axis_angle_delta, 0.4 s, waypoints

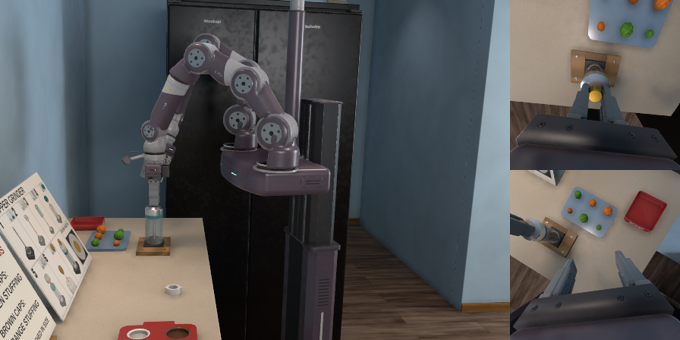R 360 -241 1078, 36 21 -91, 50 -87 0, 72. L 377 -51 1037, 0 0 -100, -23 -97 1, 24. Base. Camera 608 1653 1456, -31 -93 -18, -95 31 4

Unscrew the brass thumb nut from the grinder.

right position: 0.0 0.0 0.0
left position: 0.0 0.0 0.0; rotation: 0.00 0.00 1.00 50.6; gripper: 1.3
base: 0.0 0.0 0.0
